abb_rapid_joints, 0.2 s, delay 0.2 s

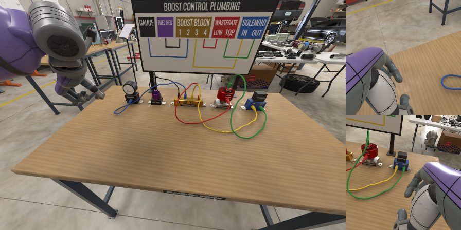R joints 142 103 -84 114 -80 71 -149, 423 -404 1041, 8 40 -91, 98 -19 0, 14, tips 17 27 106, 17 68 108, 6 44 74, -10 40 66. L joints 154 61 -107 116 78 -106 146, 508 311 1018, 33 -16 -93, 1 -99 17, 15, tips 17 -26 106, 17 -68 108, 7 -44 74, -10 -40 66. Torso joints 337. Base. Camera 196 8 1228, 77 8 -63, 10 -100 0
T_ROB_R: MoveAbsJ [142.5,102.7,-84.3,113.9,-79.7,71.4,-148.6], vmax, fine, tool0;
T_ROB_R: g_MoveTo 14.0;
T_ROB_R: Set_thumb [16.8,26.6,106.5];
T_ROB_R: Set_index [17.2,67.6,107.6];
T_ROB_R: Set_middle [6.1,43.6,74.1];
T_ROB_R: Set_ring [-10.0,40.3,65.7];
T_ROB_L: MoveAbsJ [154.1,60.8,-106.8,115.7,77.8,-105.6,146.4], vmax, fine, tool0;
T_ROB_L: g_MoveTo 14.7;
T_ROB_L: Set_thumb [16.9,-26.0,106.3];
T_ROB_L: Set_index [17.1,-67.6,107.7];
T_ROB_L: Set_middle [6.7,-43.8,73.6];
T_ROB_L: Set_ring [-9.9,-39.9,65.8];
Set_torso [336.6];
Set_base [0.0,0.0,0.0];

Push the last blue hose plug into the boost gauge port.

T_ROB_R: MoveAbsJ [142.5,102.7,-84.3,113.9,-79.8,71.5,-148.5], vmax, fine, tool0;
T_ROB_R: g_MoveTo 13.8;
T_ROB_R: Set_thumb [16.5,26.5,106.2];
T_ROB_R: Set_index [17.2,67.8,107.5];
T_ROB_R: Set_middle [6.1,43.7,73.8];
T_ROB_R: Set_ring [-10.0,40.2,65.2];
T_ROB_L: MoveAbsJ [154.9,61.7,-106.0,117.1,79.2,-107.3,146.5], vmax, fine, tool0;
T_ROB_L: g_MoveTo 15.1;
T_ROB_L: Set_thumb [16.0,-25.2,106.3];
T_ROB_L: Set_index [17.0,-67.2,107.8];
T_ROB_L: Set_middle [6.7,-43.7,73.1];
T_ROB_L: Set_ring [-9.9,-39.9,65.9];
Set_base [0.2,0.0,0.0];
